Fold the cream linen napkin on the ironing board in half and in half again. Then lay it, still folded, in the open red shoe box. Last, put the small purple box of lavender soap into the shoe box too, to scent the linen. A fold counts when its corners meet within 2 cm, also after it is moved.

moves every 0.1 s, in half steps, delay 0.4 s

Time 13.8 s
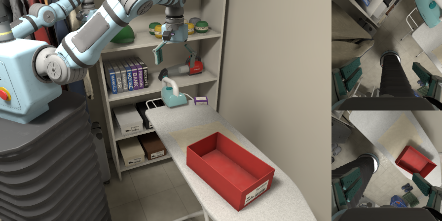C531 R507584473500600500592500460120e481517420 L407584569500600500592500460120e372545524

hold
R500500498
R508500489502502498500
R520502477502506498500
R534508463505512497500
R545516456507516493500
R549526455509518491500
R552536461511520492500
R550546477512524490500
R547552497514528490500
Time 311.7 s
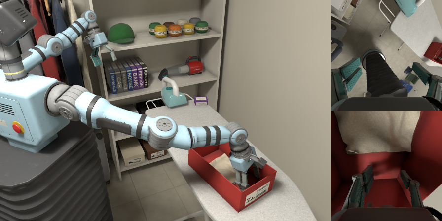C531 R574676415535594497570476568064e495614407 L421611558528594479580465452120e371577525

R499488520485468506500
R497490522485468506500
R494494525487468504500
R494496529488468502497
R492498529486468502500
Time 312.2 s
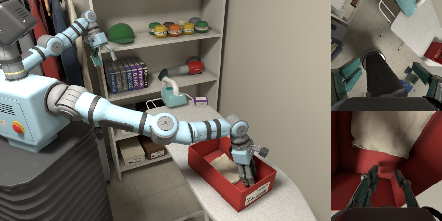C531 R574672418532594494551488585044e496614413 L421611558528594479580465452120e371577525

R490500529486468502500
R490502527486472500500
R493500523488478500500
R496500514492486501500
R499500508496490499500
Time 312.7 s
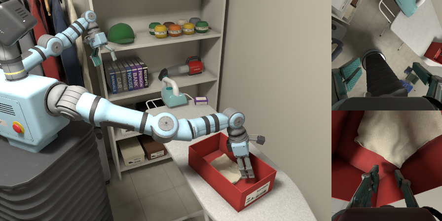C531 R573671426532594490523502597041e496616417 L421611558528594479580465452120e371577525

R499508504
R500516500
R502520498
R503518496
R505514497
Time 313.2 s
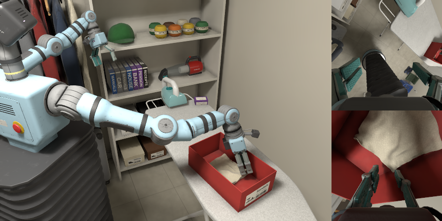C531 R571672430534593487507511599041e495618417 L421611558528594479580465452120e371577525

R503512494498500498500
R503508492
R505506491
R505504491500500498500
R505504491
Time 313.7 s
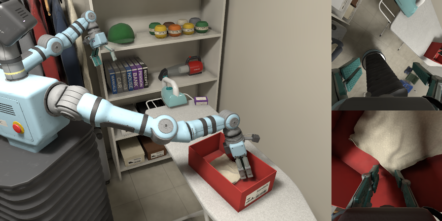C531 R572676430534593488507510599041e495619419 L421611558528594479580465452120e371577525

R505504491498500498500
R505504493
R503502494
R503502494
hold
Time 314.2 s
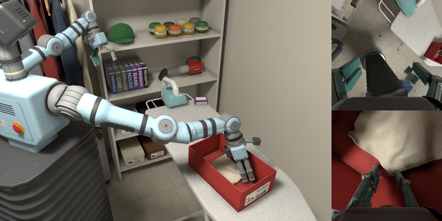C531 R574678427535593487507511599041e495620420 L421611558528594479580465452120e371577525

R503498496
R503490494
R503482490498500498500
R505478481499500496500
R504480470497500495500
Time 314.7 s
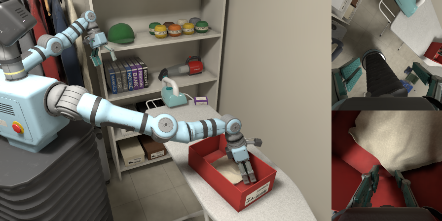C531 R574678426536592487507511599041e495619421 L421611558528593479580465452120e371577525

R507486465497502495500
R507494465497502495500
R506500477
R501500490
hold
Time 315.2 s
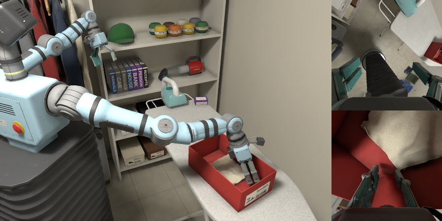C531 R576674421538591485508513599041e495618416 L421611558528594479580465452120e371577525

hold
hold
hold
hold
hold
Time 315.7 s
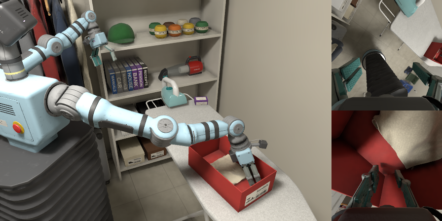C531 R577674417540590484509514599041e495617414 L421611558528594479580465452120e371577525

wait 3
R498500500504506499500
R498500500509514497500
R498500498515520496500
R498502498517526496500
R498500498519528497500
R496500497519530497503
R496500497519530497500
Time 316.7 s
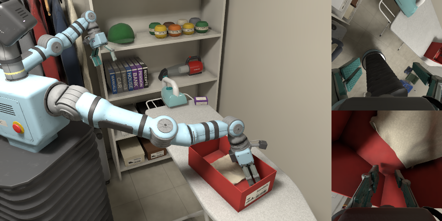C531 R577674417540590484514511598041e495617413 L421611558528594479580465452120e371577525

R496500497521530497511
R495502495521530497500
R495502493520530499513
R495504493520530501500
R495504493518530501515
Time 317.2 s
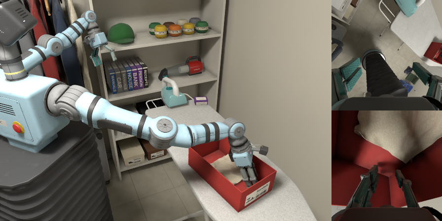C531 R576674416539591489537496593044e495615410 L421611558528594479580465452120e371577525

R495504493516526502500
R495502495514522502500
R496502497508514501500
R498500498504506503500
R498500500502502502500
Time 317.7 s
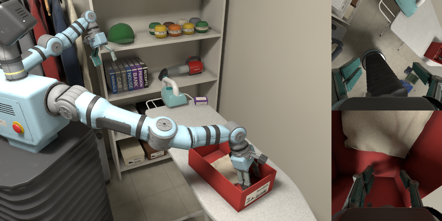C531 R575675414538592495564477574073e495614406 L421611558528594479580465452120e371577525

hold
hold
hold
hold
hold
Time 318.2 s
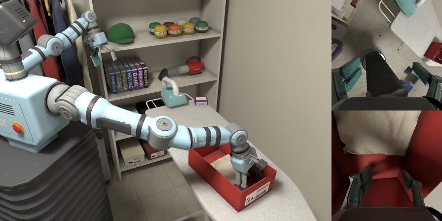C531 R575676414536593498572474564076e495614407 L421611558528594479580465452120e371577525

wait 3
R502500502500506498469
R504498503503512496460
R505498505505516495460
R507500507507520495460
R510502514507520493460
R514502516507516491473
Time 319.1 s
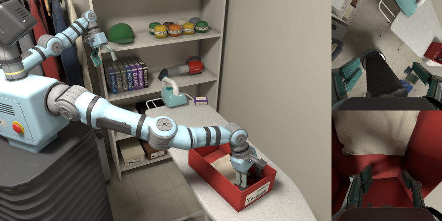C531 R575676414537593497574473562072e495614407 L421611558528594479580465452120e371577525

R517502521505510491500
R517504523505506491500
R515508524
R509508522
R501506520
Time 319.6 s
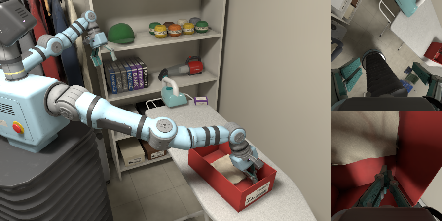C531 R578676417542591496580465548000e495615409 L421611558528594479580465452120e371577525

R494506515
R492504511
R493502507
R495500505
R495498507
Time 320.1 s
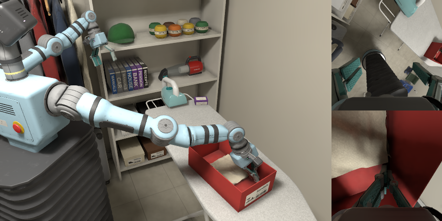C531 R580678423545589497580461546000e495618416 L421611558528594479580465452120e371577525

R495498507
R495498505
hold
R500496502
R500490500
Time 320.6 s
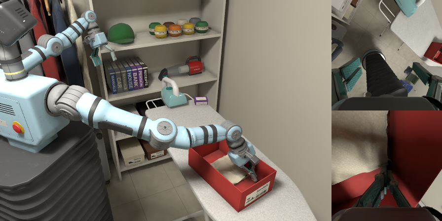C531 R579679425545589497580461546000e494619413 L421611558528594479580465452120e371577525

R499484496
R498482488
R497484477
R493490469497496504500
R489496462495490509530
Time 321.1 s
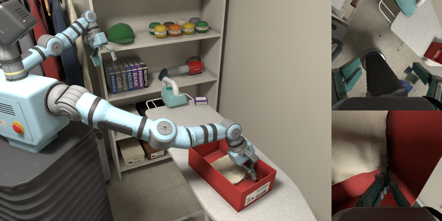C531 R578677425545589497580461546000e494619412 L421611558528594479580465452120e371577525

R488502462492486511500
R484504469492484513540
R487506478495486509540
R492506487497490506540
R495502493497496504531
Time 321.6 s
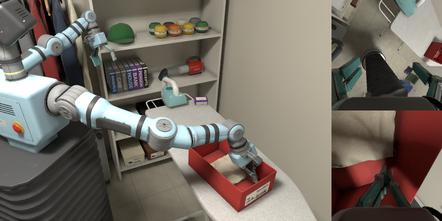C531 R577675418542591497579466550001e494614407 L421611558528593479580465452120e371577525

hold
R500500500500500500500
R500500500
hold
hold
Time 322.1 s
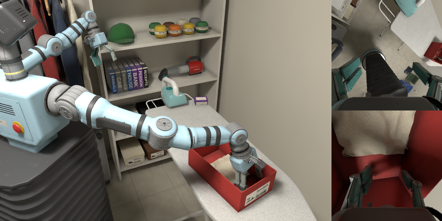C531 R574676414536593497576472559075e495614407 L421611558528594479580465452120e371577525

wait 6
R496490501496504501493
R493476503491512505476
R491460503489520506500
R488450502489524508467
R483440504491528509500
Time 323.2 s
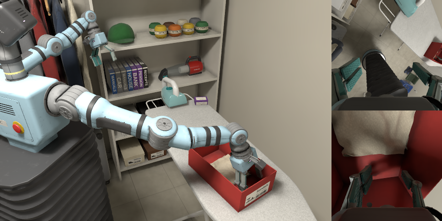C531 R575676414536593497576472559075e495614407 L421611558528594479580465452120e371577525

R479436505493532509473
R477436507497534510500
R476440509501532508485
R474446512503530507500
R476450511505528505491
